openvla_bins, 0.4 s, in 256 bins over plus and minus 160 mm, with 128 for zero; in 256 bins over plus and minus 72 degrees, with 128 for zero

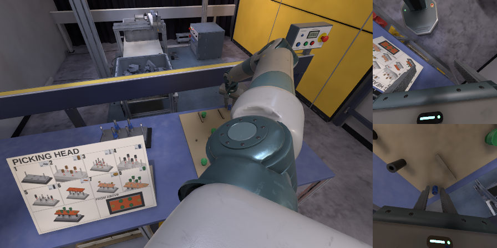R 274 -107 1089, 16 53 84, -82 -40 41, 35. L -467 262 238, 0 71 70, -46 62 -63, 128. Base. Head -62 45. Camera 721, 0 -71 -70

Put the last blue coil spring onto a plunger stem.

128 128 128 128 128 128 0 128 128 128 128 128 128 255 128 128 128 128 128
